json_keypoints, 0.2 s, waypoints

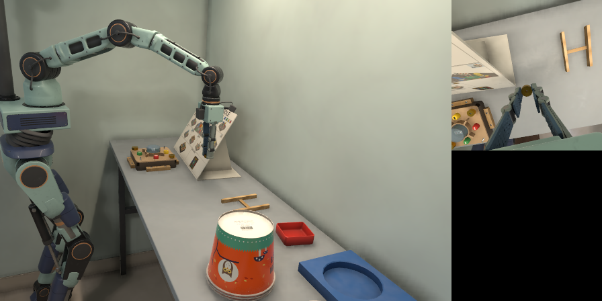R 490 -483 136, 0 0 -100, -14 -99 0, 25. Base. Camera -204 -1501 543, 58 76 -31, 81 -59 7
{"arm": {"points": [489.9, -483.4, 256.2, 493.5, -460.4, 136.3, 487.0, -505.4, 136.1]}, "base": [0.0, 0.0, 0.000]}

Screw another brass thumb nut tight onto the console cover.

{"arm": {"points": [489.5, -445.5, 259.2, 484.7, -426.6, 139.3, 494.7, -463.2, 139.1]}, "base": [0.0, 0.1, 0.000]}
